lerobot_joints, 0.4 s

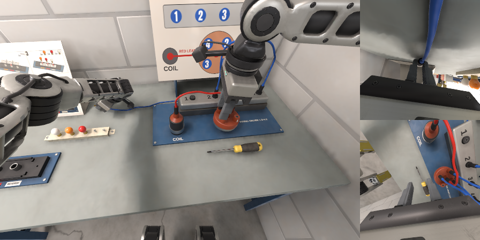R joints 104 40 -96 116 100 -85 -10, 381 -115 1021, 3 5 -100, 100 -8 2, 35. L joints 76 17 -122 42 56 -76 -58, 599 376 819, 18 77 -62, -97 23 0, 14. Torso joints 426. Base. Head 0 50. Camera 117 0 1294, 64 0 -77, 0 -100 0
{"right_j1.pos": 103.6, "right_j2.pos": 40.0, "right_j3.pos": -95.6, "right_j4.pos": 116.2, "right_j5.pos": 99.9, "right_j6.pos": -85.3, "right_j7.pos": -9.7, "right_grip.pos": 32, "left_j1.pos": 76.4, "left_j2.pos": 17.0, "left_j3.pos": -122.2, "left_j4.pos": 41.7, "left_j5.pos": 56.5, "left_j6.pos": -76.3, "left_j7.pos": -58.0, "left_grip.pos": 13, "t1.pos": 426.0, "forward.pos": 0.0, "left.pos": 0.0, "turn_left.pos": 0.0, "pan.pos": 0.0, "tilt.pos": 50.4}

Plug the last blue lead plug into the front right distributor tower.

{"right_j1.pos": 99.4, "right_j2.pos": 31.8, "right_j3.pos": -95.6, "right_j4.pos": 115.3, "right_j5.pos": 92.5, "right_j6.pos": -73.9, "right_j7.pos": 7.2, "right_grip.pos": 35, "left_j1.pos": 86.3, "left_j2.pos": 25.5, "left_j3.pos": -118.8, "left_j4.pos": 55.6, "left_j5.pos": 62.7, "left_j6.pos": -79.6, "left_j7.pos": -61.9, "left_grip.pos": 0, "t1.pos": 425.8, "forward.pos": -0.1, "left.pos": -0.1, "turn_left.pos": 0.0, "pan.pos": 0.0, "tilt.pos": 50.2}
